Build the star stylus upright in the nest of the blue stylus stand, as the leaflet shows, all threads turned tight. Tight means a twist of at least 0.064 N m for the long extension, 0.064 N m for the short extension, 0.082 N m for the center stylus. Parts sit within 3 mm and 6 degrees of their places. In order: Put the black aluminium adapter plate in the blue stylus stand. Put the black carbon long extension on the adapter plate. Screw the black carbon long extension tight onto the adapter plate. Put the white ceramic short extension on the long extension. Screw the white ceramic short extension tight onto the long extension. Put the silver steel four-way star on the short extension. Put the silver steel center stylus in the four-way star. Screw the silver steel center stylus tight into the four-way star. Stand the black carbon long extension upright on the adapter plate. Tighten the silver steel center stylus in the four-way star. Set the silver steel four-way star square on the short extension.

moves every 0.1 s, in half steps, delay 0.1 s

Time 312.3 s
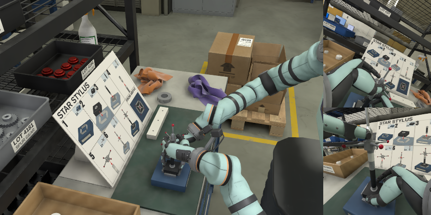C537 R504681422479567429404500528025t513513604i513564605m505538552e594649492 L504651420488527595599500512010t513477605i513445605m505463562e569669324

hold
hold
Lt500497500i500502500
Lt500495500i500505500
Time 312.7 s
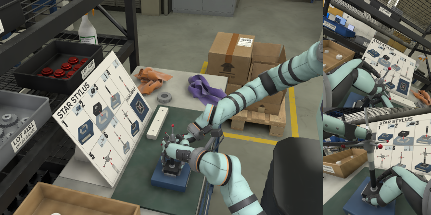C537 R504681422479567429404500528025t513513604i513564605m505538552e594649492 L504651420488527595599500512010t513477605i513445605m505463562e569669324

Lt500495500
Lt499495500i500505500
Lt499495500i500505500
Lt499500500
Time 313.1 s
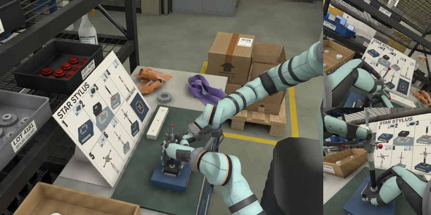C537 R504681422479567429404500528025t513513604i513564605m505538552e594649492 L504651420488527595599500512003t513472605i513450606m505463562e569669324

Lt501488496i502512496m500500499
Lt503476489i505523488m500500497
Lt505467482i507529482
Lm500500497
Lt504468483i506530482m500500497
hold
